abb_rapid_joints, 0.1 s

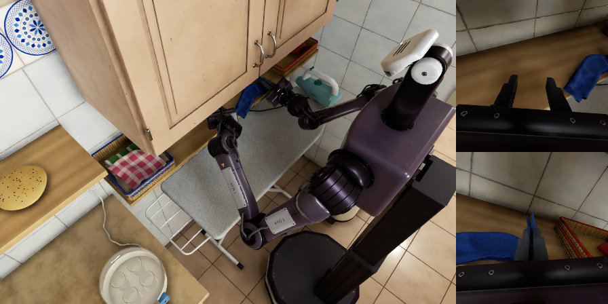R joints 28 37 -67 107 69 -43 -9, 604 -188 1201, 97 -22 -12, -15 -88 45, 3. L joints 22 25 -14 109 -50 -43 -125, 618 95 1229, 75 -43 -50, -50 -87 0, 44. Torso joints 943. Base. Camera -3 674 2140, 41 -42 -81, -73 -68 -2
T_ROB_R: MoveAbsJ [27.9,36.6,-67.5,107.1,69.1,-43.0,-9.0], vmax, fine, tool0;
T_ROB_R: g_MoveTo 3.4;
T_ROB_L: MoveAbsJ [22.4,24.6,-14.1,109.2,-50.3,-43.4,-125.1], vmax, fine, tool0;
T_ROB_L: g_MoveTo 44.1;
Set_torso [943.4];
Set_base [0.0,0.0,0.0];

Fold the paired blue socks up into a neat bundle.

T_ROB_R: MoveAbsJ [29.4,35.6,-68.5,106.4,69.4,-44.6,-16.3], vmax, fine, tool0;
T_ROB_R: g_MoveTo 0.1;
Set_base [0.0,-0.1,0.0];
